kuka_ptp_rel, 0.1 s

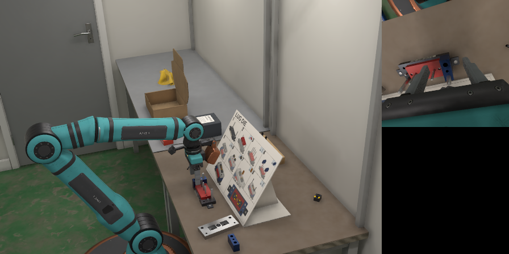R joints -20 -35 137 0 78 5, 288 82 59, 0 0 -100, -27 96 0, 72. Base. Camera 360 -1512 1108, -4 89 -46, 100 1 -6

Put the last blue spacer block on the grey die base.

PTP_REL {A1 1.21, A2 -0.08, A3 -0.48, A4 0.00, A5 0.55, A6 -1.21}
